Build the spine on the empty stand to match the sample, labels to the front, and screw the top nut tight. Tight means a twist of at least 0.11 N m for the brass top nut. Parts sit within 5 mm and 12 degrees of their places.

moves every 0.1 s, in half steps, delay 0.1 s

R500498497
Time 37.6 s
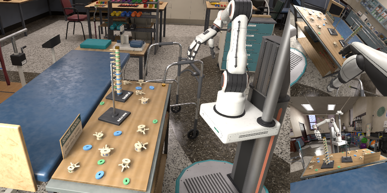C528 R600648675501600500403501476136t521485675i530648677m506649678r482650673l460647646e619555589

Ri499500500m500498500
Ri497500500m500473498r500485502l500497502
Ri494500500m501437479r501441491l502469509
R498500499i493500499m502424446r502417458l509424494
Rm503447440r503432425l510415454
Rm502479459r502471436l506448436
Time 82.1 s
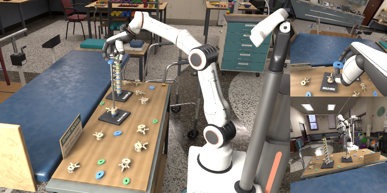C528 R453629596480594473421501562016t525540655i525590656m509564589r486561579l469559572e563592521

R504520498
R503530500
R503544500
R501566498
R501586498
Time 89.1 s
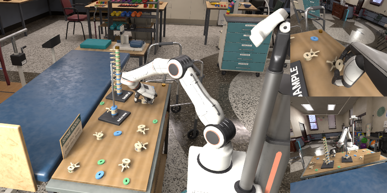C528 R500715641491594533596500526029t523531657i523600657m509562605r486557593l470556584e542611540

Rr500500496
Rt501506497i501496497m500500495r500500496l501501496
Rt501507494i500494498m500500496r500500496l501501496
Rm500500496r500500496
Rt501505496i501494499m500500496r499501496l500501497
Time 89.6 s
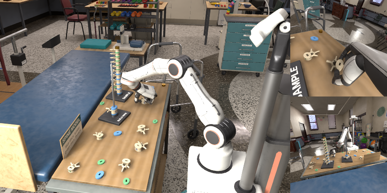C528 R500715641491594533596500526026t523533657i524600656m509562598r486557588l470557579e542611540

Rm500500496r499501496l500501497
Rm500500496r500501496l500501497
Rm500501496r500501497l500501497
R501494498
R501480498m500502498r499502498
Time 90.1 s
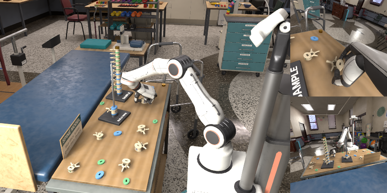C528 R500715641491594533596500526027t523533654i524599656m509563591r486558581l469559573e542611540

R501460498
R499428494497498500500
R498402489493492502500r500502499
R493384475489482505500
R487382463484474505500
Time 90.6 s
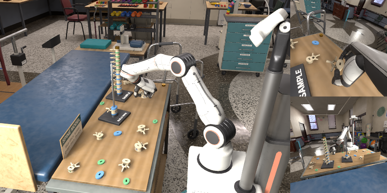C528 R500698640488595529595502531027t523533654i524599657m509564589r486560580l469559573e548604534

R477386454486468505500
R466390448492466504500
R458394442497468500500
R455396440501470498500
R458396435503468500500
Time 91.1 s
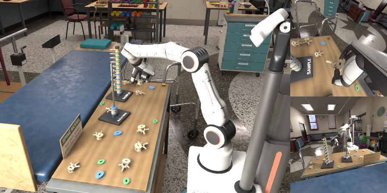C528 R491668625480596517582508556027t523533654i524599657m509564589r486561579l469559572e557594521

R464396434503468500500
R470396433503468500500
R468396432504466501500
R468396432505466504500
R467398434506466505500
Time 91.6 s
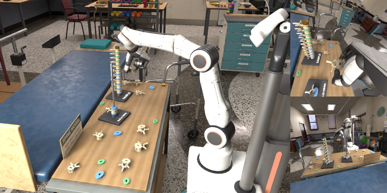C528 R481643609476596514564504577027t523533654i524599657m509564589r486561579l469559572e564590512

R466406438506468505500
R465416442506472505500
R466438455506476505500
R470464470504482505500
R470492490502490504500
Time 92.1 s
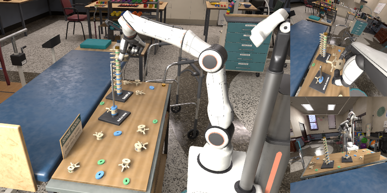C528 R471620593470595513541500591027t523533654i524599657m509564589r486561579l469559572e570588505

R473508503
R482510504
hold
hold
hold
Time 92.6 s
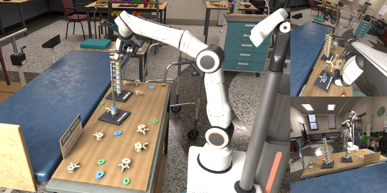C528 R465620592469594512537500593027t523533654i524599657m509564589r486561579l469559572e567588506

hold
hold
R502500501
hold
hold
R503498500
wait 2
R493498502502502501500
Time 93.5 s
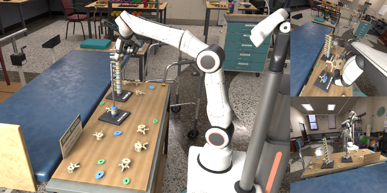C528 R466620593468594512537500593027t523533654i524599657m509564589r486561579l469559572e568588506

R481500506503506500500
R467502508505514496500t501505500i501494498
R457504511508520496500
R455508514507516498500
R458512514504508498500
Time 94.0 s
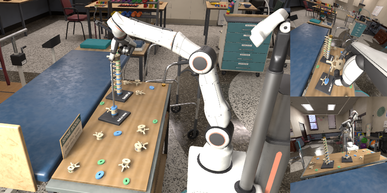C528 R458620595472594520547495588028t524533655i524599656m509564589r486561579l469559572e554593510

R473514510
R488514503
R499510502
R503510500
R503508500
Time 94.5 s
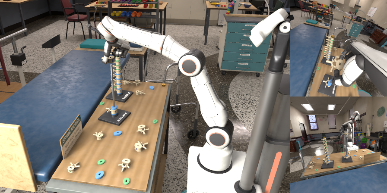C528 R453624597473594521548494587028t524533655i524599656m509564589r486561579l469559572e550594512

R501508498
hold
R503500500
hold
hold
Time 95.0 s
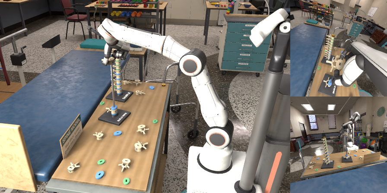C528 R452626597473594521548494587028t524533655i524599656m509564589r486561579l469559572e551594511

R503506500
R503514500
R501522498
R501528498
R503546500
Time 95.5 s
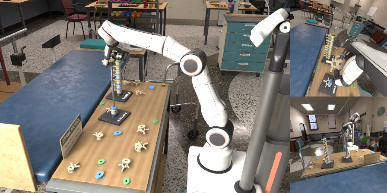C528 R452630597473594522548494587028t524533655i524599656m509564589r486561579l469559572e552594511

R503566500
R503588500
R501602498
R501612498
R503610500
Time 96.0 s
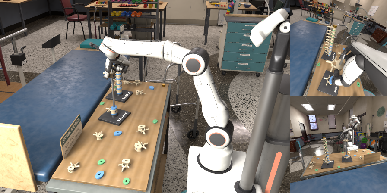C528 R452649597473594521548494588028t524533655i524599656m509564589r486561579l469559572e554593510

R503610500
R501610498499502502500
R501608498
R503604500
R503588500
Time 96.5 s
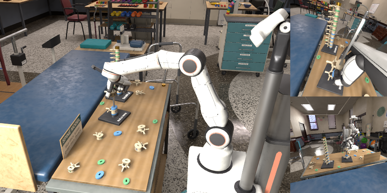C528 R452683597472594521548494587028t524533655i524599656m509564589r486561579l469559572e548596513

R503568500
R501542498
R501522498t500504499i500496499
R501506498t500501500i500499500
R503502500t500499500i500501500
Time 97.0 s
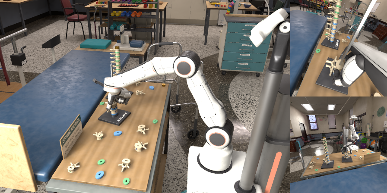C528 R452697597472594521548494587028t524533655i524599656m509564589r486561579l469559572e545598514

R503500500t500498500
Rt500498500i500501500
Rt499497502i499502502
Rt499497504i499503505
R501496498i499502503m500499502r500499501l500499501
R503482500t500500501m500499507r500500505l500499504
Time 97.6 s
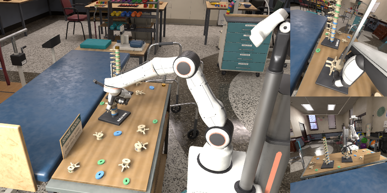C528 R452697597472594521548494587035t523528659i523603661m509564590r486560580l469559573e545598514

R506466499t500501500m500499508r500498505l500498504
R518456493500504500500m500500509r500498509l501498508
R531462488498508499500t501505496i501498496m500499510r500497510l501498509
R548490485497514500500t500503499i500499500m500499507l501499506
R562520486494522501500t500505499i501497500m500499501r500500501l501500500
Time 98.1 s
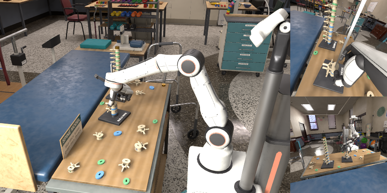C528 R458690595473594522553495584029t523532656i523602658m509562605r486557593l470555584e550594512

R582544486494530501500t500501499i500501500m500500501r500500501l501500501
R598554487494536501500t500500501i501498498m500500499r499500500l501500500
R610552489496540502500t500502501i500497498m500500497r500501497l500501498
R613544488499540502500t500500498i500499498m500500501r500500501l500500501
R595534488500536500500t500501498i500499499m500500502l500500501
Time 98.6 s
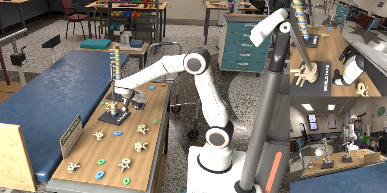C528 R484702592478594527577500563025t523534657i523599657m509562603r486557591l470556583e556592510

R580530489498530499500t500499498i500501500
R558522492498522499500l500500501
R539514494500514497500
R520506497500508497500
hold
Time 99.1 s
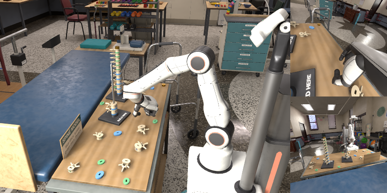C528 R498708590483594530587500549026t523534655i523599657m509562605r486557594l469556585e559591510

R502498501
hold
B500499500
B500495500
B500486500
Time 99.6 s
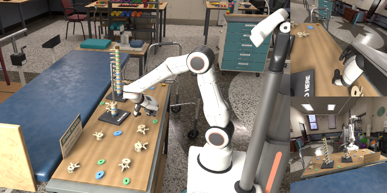C528 R499708590484594530588500548026t523533655i523599657m509562605r486557594l469556585e559591511

B500476500
B500466500
B500458500
B501449500
R502500501 B501443500
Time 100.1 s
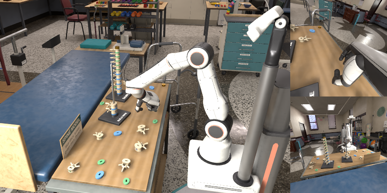C528 R501708607484594530588500548026t523533655i523599657m509562605r486557594l469556585e561591525

B500439500
B500435500
B500431500
B501431500
B500432499
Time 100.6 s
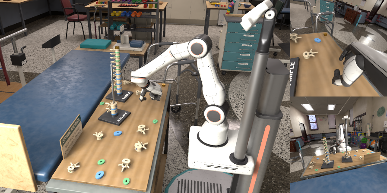C528 R508708645484594530588500548026t523533655i523599657m509562605r486557594l469556585e568591565

B500433499
B500437500
B501442500
B501449500
B500456500
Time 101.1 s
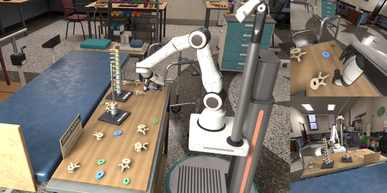C528 R514708677484594530588500548026t523533655i523599657m509562605r486557594l469556585e574591598

B500464500
B500474500
B500484500
hold
hold
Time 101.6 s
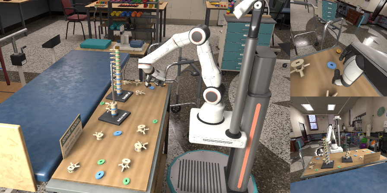C528 R516708690484594530588500548026t523533655i523599657m509562605r486557594l469556585e576591610

hold
R497504510 B500499500
R492510524500498500500
R489524532
R488536531500498500500
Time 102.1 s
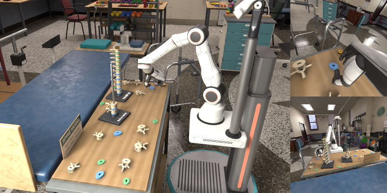C528 R515710693483594530587500549026t523533655i523599657m509562605r486557594l469556585e574592611

R493536520
R499526509t501504500i500497500
R502512501t501507500i500495500
R501504498t501506500i501495500
R501500498i501495500
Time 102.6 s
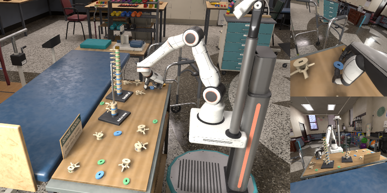C528 R513717697483594530587500549018t524539655i524595657m509562605r486557594l469556585e569595616

Ri501495500
Rt500501500i500495500
Rt500499499i500499499r500500499l501500499
Rt500501498i500497498m500500497r500501497l501500497
Rt500504498i501495497m500500495r500500496l501501496
Ri501496498r500500496l501501496
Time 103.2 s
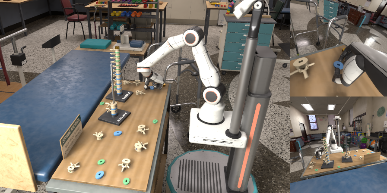C528 R513717697483594530587500549016t524539654i525591656m509562603r486557592l470556583e569595616

Rt501506499i501495499m500500495r500500496l501501496
Rt501506499m500500496r500500496l501501497
Rm500500496r500501496l500501497
Rt501506498i501494498m500500496r500501496l500500497
Rm500500496r499501496l500501497
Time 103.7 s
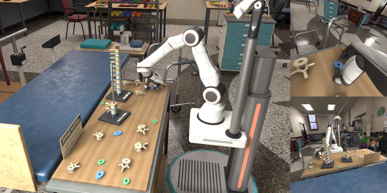C528 R513717697483594530587500549015t524540654i525590656m509562596r486558586l470558577e569595616

Rm500500496r499501496l500501497
Rm500501496l500501497
Rr500502498l500501498
hold
R501490498m500501499r500502498
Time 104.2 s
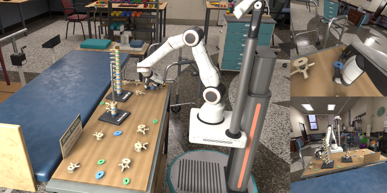C528 R513717697483594530587500549015t524540654i525590656m509563590r486559581l469559573e569595616

R498472499
R492448494497496500500
R485422484494488501500
R474408468487476501500
R459404451482464501500
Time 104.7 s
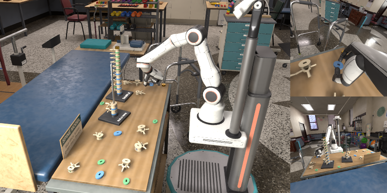C528 R511704694481595526584502555015t524540654i525590656m509564589r486561580l469559572e577591610

R449410438479454502500
R443414429478448503500
R443418426480444503500
R443418426482442504500
R442416423484440505500
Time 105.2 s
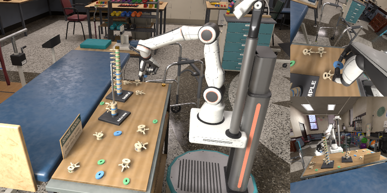C528 R496681674475597498551515584015t524540654i525590656m509564589r486561579l469559572e590587602

R444418424488440506500
R445418420490438507500
R447420417491438509500
R448418415494438508500
R452418413496436509500
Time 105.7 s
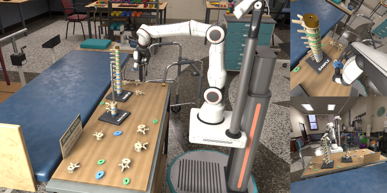C528 R483661654479595477504524597015t524540654i525590656m509564589r486561579l469559572e597586598

R455418413498436513500
R455420415499436514500
R455420420501438516500
R453416421503438520500
R455416423505440524500
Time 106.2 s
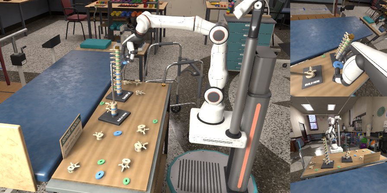C528 R469638629488594468442520579015t525540654i525590656m509564589r486561579l469559572e599586597

R455418425507442525500
R461432432506452522500
R464452437506462519500
R472478447504474515500
R481500459500488510500
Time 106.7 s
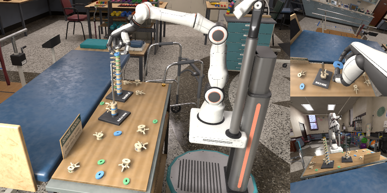C528 R458620610487594470411502546015t525540654i525590656m509564589r486561579l469559572e597586597

R488510472
hold
R500502500
hold
R502500501
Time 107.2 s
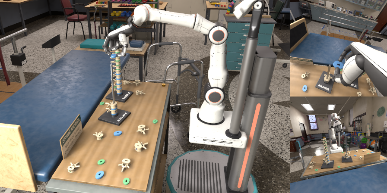C528 R456621605485594469410500543015t524540654i525590656m509564589r486561579l469559572e597586597

R502500501500498500500
R501500498
R497500490
R494500481500500497500
R488502472499500494500
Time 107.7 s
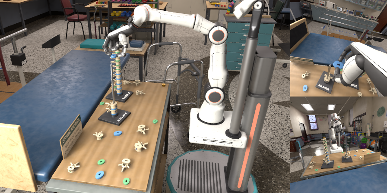C528 R455622603486594469409500542015t525540654i525590656m509564589r486561579l469559572e596586597

R484506464499500494500
R488512469501500496500
R495516479
R499514492
R501510498
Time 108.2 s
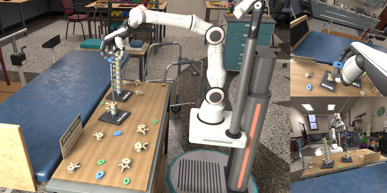C528 R452625596490595469410504542015t525540654i525590656m509564589r486561579l469559572e593586597

R502508501
R502508501
hold
hold
hold
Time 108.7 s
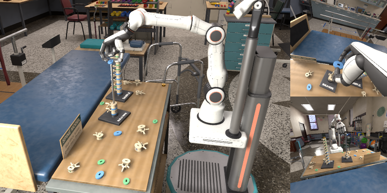C528 R452627596489594469409504542015t525540654i525590656m509564589r486561579l469559572e593586597

hold
hold
R503498502
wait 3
R502506501
R502514501
R502520501
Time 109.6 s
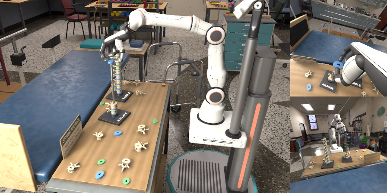C528 R452628596489594469409504542015t525540654i525590656m509564589r486561579l469559572e593586597

R503522500
R503530500
R502546501
R502570501
R502590501
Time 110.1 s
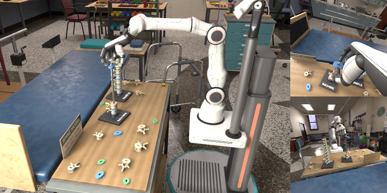C528 R452638596489594469409504542015t525540654i525590656m509564589r486561579l469559572e594586597

R502602501
R502608501
R502610501
R502608501502502501500
R502608501
